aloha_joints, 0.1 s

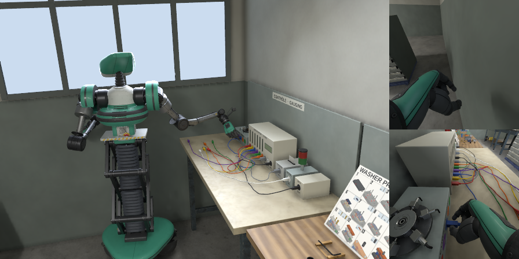R joints 25 26 64 65 -51 -85 130, 169 -791 58, 8 -57 -82, -99 7 -15, 4, tips 12 38 122, 15 70 126, 7 45 63, -10 43 56, -22 42 51. L joints -36 13 0 144 -37 -91 122, 282 364 100, 57 15 -81, 27 -96 2, 13, tips 15 -27 125, 15 -66 125, 6 -43 74, -10 -40 66, -22 -39 60. Torso joints 362. Base. Camera -2094 -368 850, 95 -4 -30, -6 -100 -5
[-0.632, 0.224, 0.004, 2.511, -0.646, -1.584, 2.128, 0.13, 0.015, -0.027, 0.125, 0.015, -0.066, 0.125, 0.006, -0.043, 0.074, -0.010, -0.040, 0.066, -0.022, -0.039, 0.060, 0.432, 0.454, 1.118, 1.131, -0.884, -1.488, 2.260, 0.04, 0.012, 0.038, 0.122, 0.015, 0.070, 0.126, 0.007, 0.045, 0.063, -0.010, 0.043, 0.056, -0.022, 0.042, 0.051, 0.362, 0.000, 0.000, 0.000]

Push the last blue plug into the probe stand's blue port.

[-0.631, 0.224, 0.005, 2.510, -0.645, -1.584, 2.128, 0.13, 0.015, -0.027, 0.124, 0.015, -0.066, 0.125, 0.006, -0.043, 0.074, -0.010, -0.040, 0.065, -0.021, -0.039, 0.059, 0.416, 0.412, 1.120, 1.221, -0.886, -1.523, 2.229, 0.15, 0.015, 0.025, 0.124, 0.015, 0.067, 0.125, 0.007, 0.044, 0.069, -0.010, 0.041, 0.062, -0.021, 0.040, 0.056, 0.362, 0.000, 0.000, -0.001]
